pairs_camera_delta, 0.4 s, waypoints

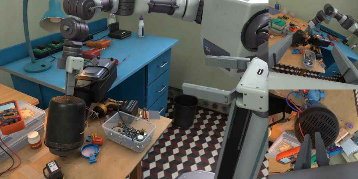R -230 21 810, -14 97 18, 52 23 -82, 11. L 143 -33 492, -78 -18 60, 58 -56 59, 104. Camera 639, -1 -87 -49

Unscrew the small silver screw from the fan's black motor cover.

R: position x=+0 y=+2 z=+0 rotation rx=-5.6 ry=+40.6 rz=+7.3 | L: position x=+0 y=+0 z=+0 rotation rx=-0.1 ry=+0.0 rz=+0.0
